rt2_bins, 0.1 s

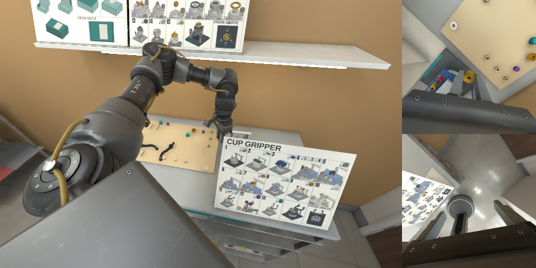R 529 -288 376, 0 0 -100, 0 -100 0, 110. L 543 339 118, 0 0 -100, 43 90 0, 25. Base. Head 44 44. Camera 110 57 638, 52 49 -70, 69 -73 0

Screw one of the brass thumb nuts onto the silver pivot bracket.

0 128 128 128 128 128 128 0 135 118 131 128 128 141 254 128 128 128 128 128
